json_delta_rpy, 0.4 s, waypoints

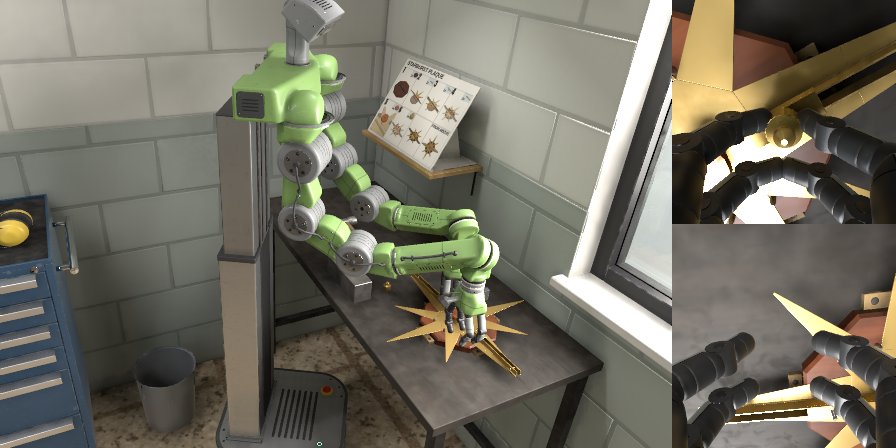R 519 -284 921, 0 0 -100, -43 90 0, 38, tips 19 -27 146, 18 27 147, -18 27 146, -18 -27 146. L 513 -55 874, -1 0 -100, 2 100 0, 15, tips 19 15 145, 18 -15 145, -18 -5 141, -18 4 141. Base. Camera 240 -1458 1864, -5 88 -48, 100 8 5

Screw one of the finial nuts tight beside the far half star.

{"right": {"position": {"x": 1.0, "y": 0.4, "z": -0.5}, "thumb": {"thumb_x": 0.0, "thumb_y": 0.3, "thumb_z": -0.2}, "index": {"index_x": 0.0, "index_y": 0.1, "index_z": -0.4}, "middle": {"middle_x": 0.0, "middle_y": -0.2, "middle_z": 0.1}, "ring": {"ring_x": 0.0, "ring_y": -0.4, "ring_z": 0.1}}, "left": {"position": {"x": -3.0, "y": -14.4, "z": 1.1}, "rotation": {"roll": 0.1, "pitch": -0.4, "yaw": -54.4}, "grip": 0.00, "thumb": {"thumb_x": -0.8, "thumb_y": -32.6, "thumb_z": -19.4}, "index": {"index_x": 0.0, "index_y": 44.2, "index_z": -30.7}, "middle": {"middle_x": 0.0, "middle_y": 31.0, "middle_z": -21.9}, "ring": {"ring_x": 0.0, "ring_y": -30.6, "ring_z": -21.0}}, "base": {"forward": 0.0, "left": -0.1, "turn_left": 0.0}}
